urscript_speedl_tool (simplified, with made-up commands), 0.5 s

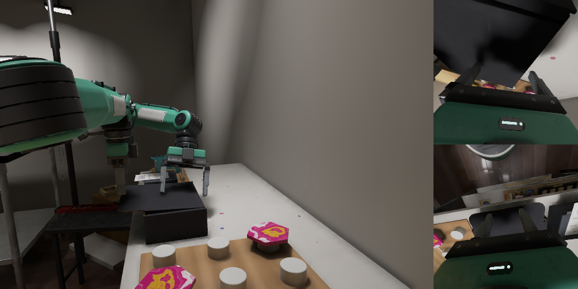R -260 228 712, -1 100 1, -22 -1 97, 60. L -101 260 749, -4 85 -53, 96 18 21, 110. Base. Camera 345, -1 17 99, 100 3 0

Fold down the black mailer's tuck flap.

right: speedl(in_tool([0.012, -0.007, 0.077, 0.00, 0.00, 0.00]), a=5)
right: rq_move(116)
left: speedl(in_tool([0.000, 0.000, 0.000, 0.00, 0.00, 0.00]), a=5)
left: rq_move(0)
set_base([0.000, 0.000, 0.000])
